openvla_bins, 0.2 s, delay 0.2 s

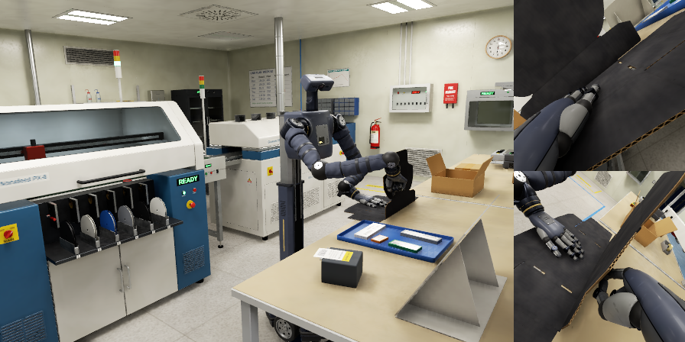R 631 120 1754, 0 97 22, 63 -17 76, 0, tips 32 78 94, 29 107 122, 5 40 64, -10 37 59, -22 37 55. L 620 238 2010, 35 93 -11, -66 33 67, 31, tips 55 -104 75, 27 -144 96, 4 -154 101, -18 -145 97, -40 -123 85. Base. Camera 1428, -3 -98 -19

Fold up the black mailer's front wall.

130 129 116 139 139 122 0 128 128 128 128 129 128 128 128 128 128 128 128 128 128 128 128 128 128 128 128 128 38 129 129 127 128 128 128 129 129 129 128 128 128 128 128 129 128 128 128
